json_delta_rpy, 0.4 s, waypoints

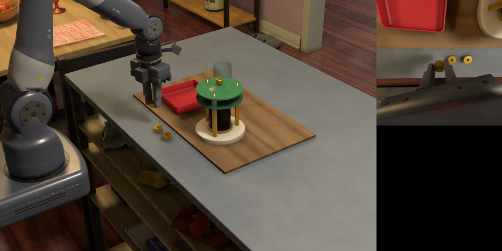R 415 21 75, 0 -1 -100, 28 -96 1, 23. Base. Camera -214 -1224 842, 44 73 -52, 85 -53 -4

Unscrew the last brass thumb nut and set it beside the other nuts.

{"arm": {"position": {"x": -9.9, "y": 10.7, "z": -51.2}, "rotation": {"roll": 0.1, "pitch": -0.1, "yaw": -10.7}, "grip": 0.00}, "base": {"forward": -0.1, "left": 0.0, "turn_left": 0.0}}
